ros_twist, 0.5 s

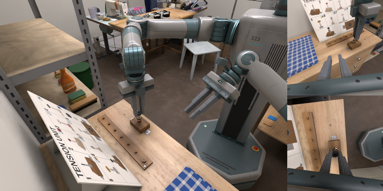R 636 -349 90, 0 0 -100, -90 44 1, 21. L 571 -146 145, 65 -41 -64, -53 -85 0, 24. Base. Camera 1024 -2 600, -60 -49 -63, -60 80 -4

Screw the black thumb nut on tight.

right_twist: {linear: {x: -0.001, y: 0.002, z: 0.000}, angular: {x: 0.00, y: 0.00, z: 0.99}}
right_gripper: {position: 0.031}
left_twist: {linear: {x: 0.000, y: 0.000, z: 0.000}, angular: {x: 0.00, y: 0.00, z: 0.00}}
left_gripper: {position: 0.024}
cmd_vel: {linear: {x: 0.000, y: 0.000}, angular: {z: 0.000}}
